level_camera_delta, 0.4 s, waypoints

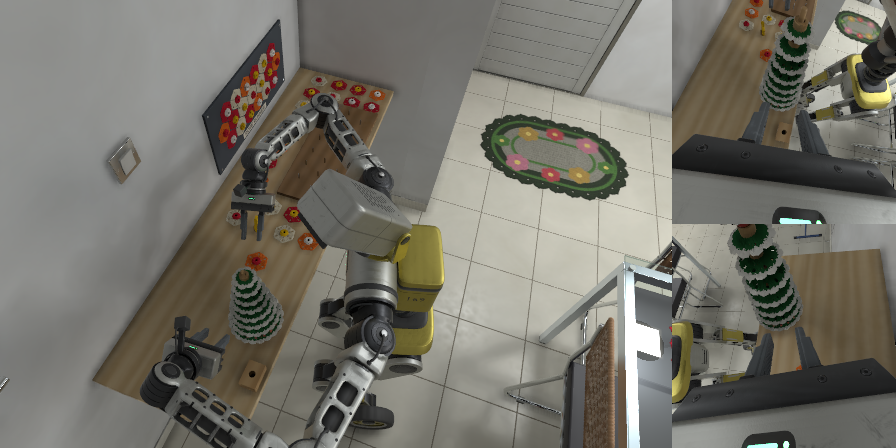R -203 1034 670, -7 71 -71, -100 -1 9, 32. L -242 968 355, 20 71 68, 96 0 -29, 40. Base. Camera 1288, 2 82 57, 100 -3 0

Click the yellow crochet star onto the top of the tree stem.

R481596621500485499500 L500500500500500500500 B500500500
